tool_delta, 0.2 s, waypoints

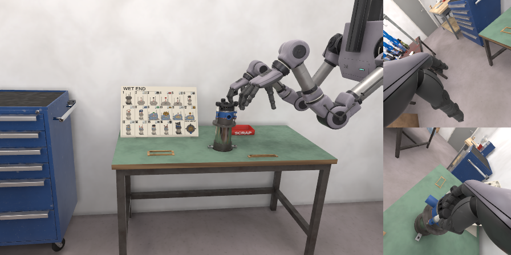R 267 364 1657, 0 100 2, -98 0 -18, 26, tips 15 26 124, 22 68 125, 5 68 125, -12 42 58, -28 39 52. L 245 240 1046, 0 100 0, 100 0 6, 96, tips 15 12 123, 26 -105 124, 5 -106 125, -16 -106 122, -40 -102 103. Base. Camera 653, 1 30 95, 100 -4 0

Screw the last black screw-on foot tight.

R499499499499501447499t500501500i500499500m500498500r500499505l500499505 L500500500t500500500i500500500 B500500500
